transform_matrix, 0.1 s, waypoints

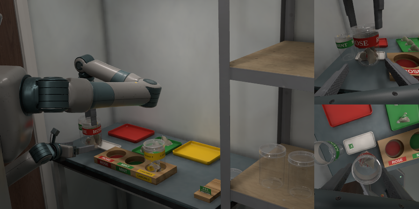R 559 -212 181, 1 0 -100, -86 -51 -1, 86. L 490 -174 82, 90 -34 -27, -36 -93 1, 106. Base. Camera -1295 -772 871, 94 13 -32, 12 -99 -6
right matrix: 0.509 -0.861 0.008 0.559 -0.861 -0.509 0.001 -0.212 0.003 -0.008 -1.000 0.181; gripper: 0.086
left matrix: 0.258 -0.357 0.898 0.490 -0.092 -0.934 -0.345 -0.174 0.962 0.006 -0.274 0.082; gripper: 0.106
base: 0.000 0.000 0.000

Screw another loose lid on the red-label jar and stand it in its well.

right matrix: 0.502 -0.865 0.004 0.511 -0.865 -0.502 0.004 -0.299 -0.001 -0.006 -1.000 0.189; gripper: 0.065
left matrix: 0.257 -0.353 0.900 0.489 -0.091 -0.936 -0.341 -0.169 0.962 0.006 -0.272 0.083
